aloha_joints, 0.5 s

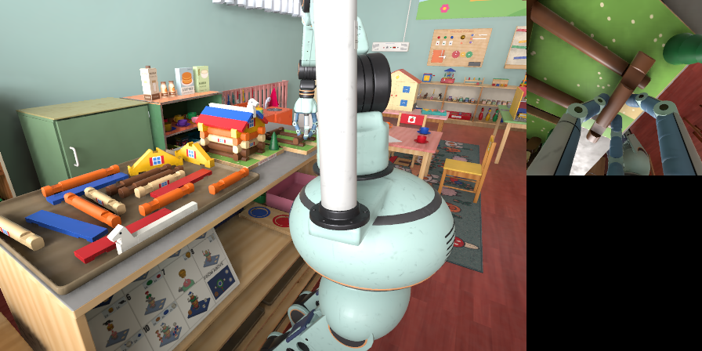R joints 56 45 86 9 45 116, 302 -478 872, 0 1 -100, -100 -4 0, 29, tips 0 -17 152, 20 15 147, -20 16 147. Torso joints 281. Base. Camera -218 603 1197, 51 -76 -40, -83 -56 1
[0.977, 0.789, 1.498, 0.158, 0.792, 2.021, 0.20, 0.000, -0.017, 0.152, 0.020, 0.015, 0.147, -0.020, 0.016, 0.147, 0.281, 0.000, 0.000, 0.000]

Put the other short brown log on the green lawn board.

[0.975, 0.806, 1.491, 0.159, 0.782, 2.018, 0.10, 0.000, 0.001, 0.144, 0.018, -0.005, 0.142, -0.017, -0.005, 0.142, 0.281, 0.000, 0.000, 0.000]
